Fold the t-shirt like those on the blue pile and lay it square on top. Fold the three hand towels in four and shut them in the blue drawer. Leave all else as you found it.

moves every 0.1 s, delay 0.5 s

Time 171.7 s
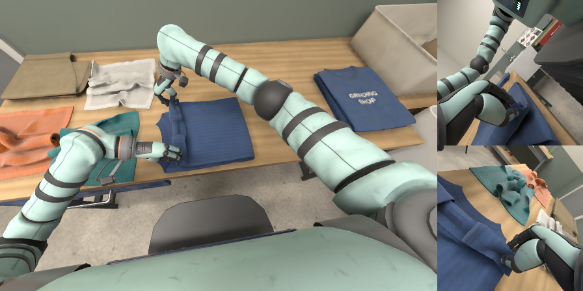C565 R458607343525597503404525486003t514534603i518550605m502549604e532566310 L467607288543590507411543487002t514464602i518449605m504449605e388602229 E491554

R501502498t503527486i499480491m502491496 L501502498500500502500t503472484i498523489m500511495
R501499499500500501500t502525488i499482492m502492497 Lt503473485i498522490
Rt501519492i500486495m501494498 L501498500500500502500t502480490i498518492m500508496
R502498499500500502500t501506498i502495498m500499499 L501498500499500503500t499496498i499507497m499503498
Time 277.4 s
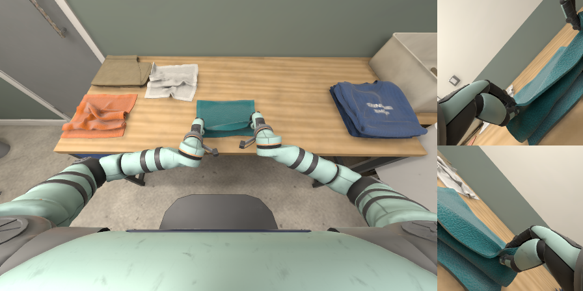C563 R534629347500588548500452588001t515532604i518546605m506545605e599602267 L479628339500588548500548412000t517462602i519454605m507457604e405600280 E500557

R501473521497500500500 L501470523497500500500e506483518
R501472522497500500500 L501469523497500500500e506482518
R501471522497500500500 L501469523497500500500e506480518
R500471522497500500500 L500469523497500500500e507479517
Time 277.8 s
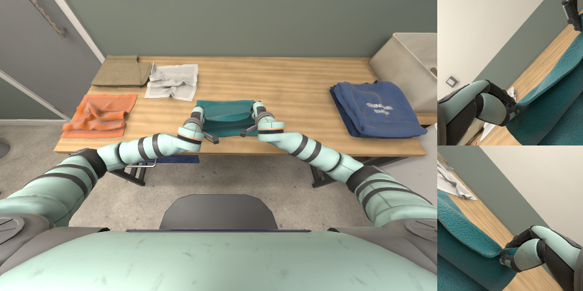C563 R534622354500590544500456590001t515532604i518546605m506545604e598598275 L479620347500590544500544410000t517462602i519454605m507457604e407595285 E500557

R500471523497500500500 L500468524497500500500e507478517
R499473523497499500500 L500469525497500500500
R500475524497500500500 L499472526497500500500
R500479526497500500500 L499476528497500499500
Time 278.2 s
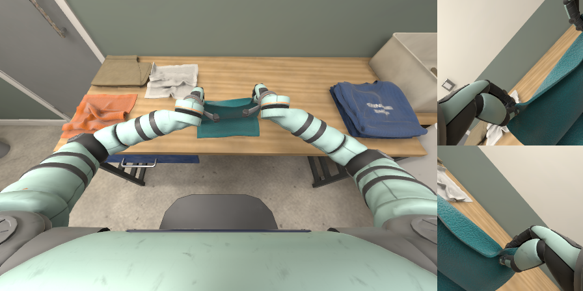C563 R535610364500592540500460592001t515532604i518545605m506545604e596591284 L480608357500592540500540408000t517462602i519454605m507457604e409588293 E500557

R500484528497500500500 L499481530498500500500
R500490531498500500500 L500489533498500500500
R500497533499500500500 L500496535
R500503532 L499502534500500500500
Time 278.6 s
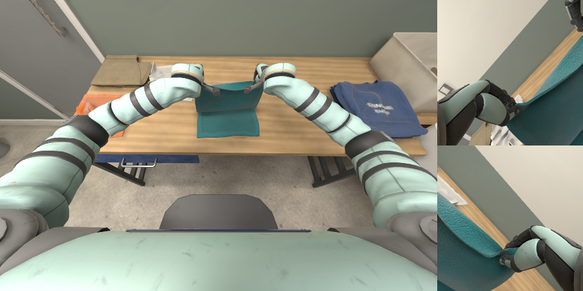C563 R535599374500594535500465594001t515532605i518545605m506545604e593583293 L480595368500594535500535406000t517462602i519454605m507457604e413578301 E500557

R500506530 L499507532
R500507524 L500508526
R500506517 L500506518
R500502508 L499503508
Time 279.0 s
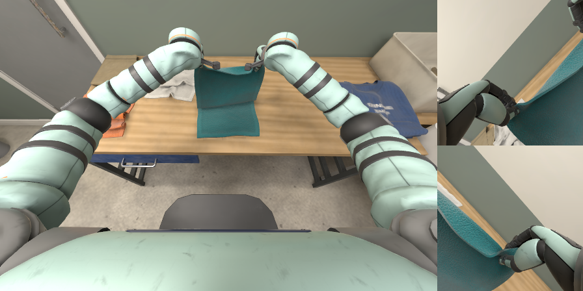C563 R535592387500595530500470595001t515531605i518545605m506545604e586575300 L480587382500595530500530405000t517462602i519454605m507457604e419570306 E500557

L499500501
hold
hold
hold
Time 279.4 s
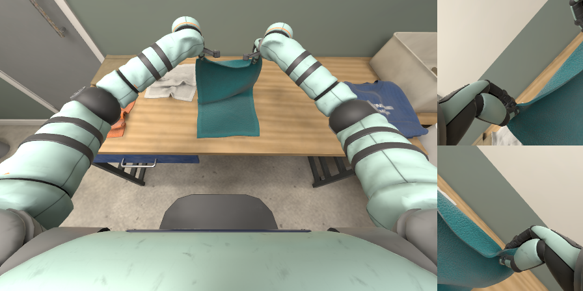C563 R535595401500596529500471596001t515531605i518545605m506545604e578571305 L480590396500596529500529404000t517462602i519454605m507457604e426566309 E500557

hold
R499499498 L500499498
R499499498 Le501496501
hold
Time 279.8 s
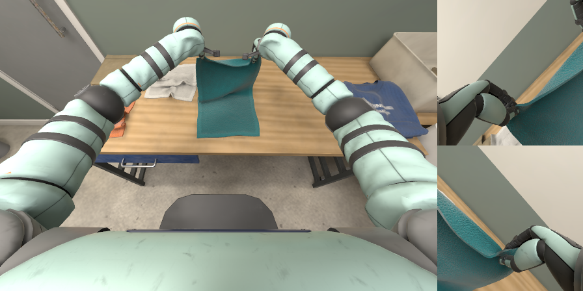C563 R535596403500595530500470595001t515531605i518545605m506545604e576570306 L480591399500595530500530405000t517462602i519454605m507457604e428565309 E500557

hold
R500499498
hold
hold
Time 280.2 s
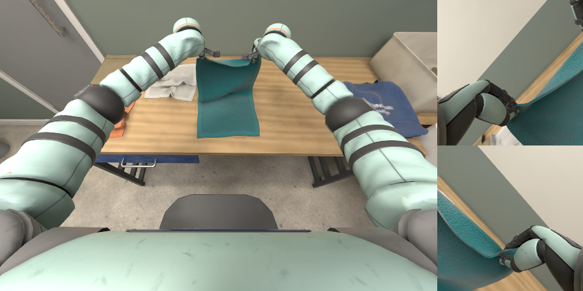C563 R535596403500595530500470595001t515531605i518545605m506545604e576571306 L480591399500595530500530405000t517462602i519454605m507457604e428565309 E500557

hold
R500499493 L500499493
R500500488 L500501487
R500500483501500500500 L499502482501500500500
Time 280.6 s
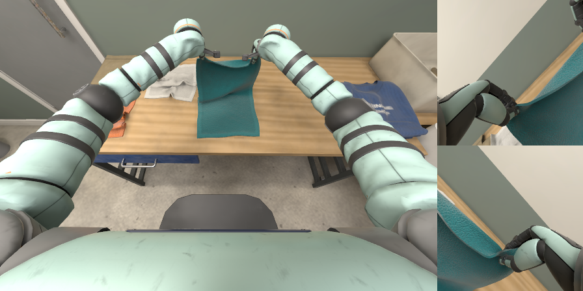C563 R535596403500595530500470595001t515531605i518545605m506545604e576571306 L480591399500595530500530405000t517462602i519454605m507457604e428565310 E500557

R500501479 L499503477
R500503476501500500500e514509491 L500505473501500500500
R500505473502500500500e516510489 L500506471502500500500
R500506472502500500500 L500508470502500500500
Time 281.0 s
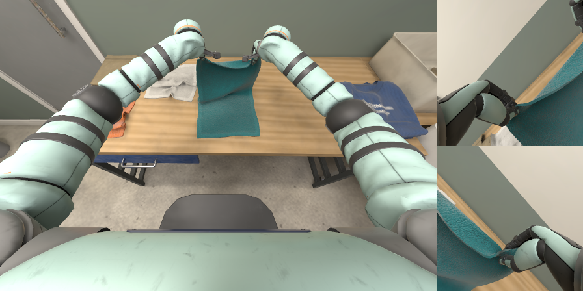C563 R535597401500595530500470595001t515531605i518545605m506545604e577571305 L480592397500595530500530405000t517462602i519454605m507457604e427565309 E500557

R500507472 L499509470502500500500
R500509473501500499500 L499511471
R500511473502500499500 L499513472501500500500e490513490
R500512474502500500500 L500514472502500500500
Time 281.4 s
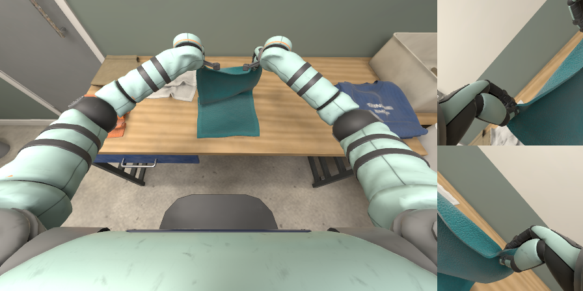C563 R535598393500595532500468595001t515531605i518545605m506545604e583576301 L480594387500595532500532405000t517462602i519454605m507457604e421571306 E500557

R500513475 L500516472
R500515475501500500500 L500517473501500500500
R499516476502500500500 L499518474502500500500
R499517477502500500500 L499520475502500501500
